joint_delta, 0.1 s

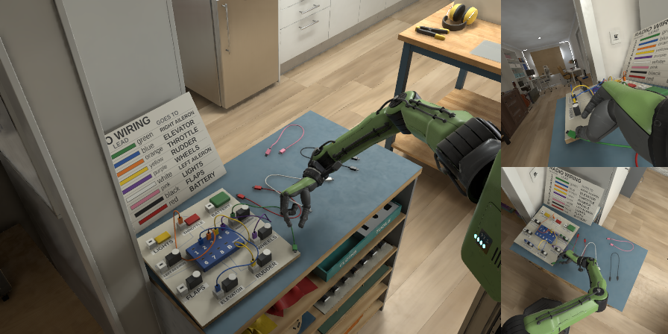R joints -39 66 72 54 103, 325 -441 951, 26 77 -59, 96 -13 25, 8, tips 15 30 124, 15 63 125, 7 44 74, -10 40 66. Torso joints 815. Base. Camera 638 396 1941, -17 -73 -66, -96 26 -4

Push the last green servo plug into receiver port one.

R531448464529529501t500500500i500500500m500500500r500500500 B500500500
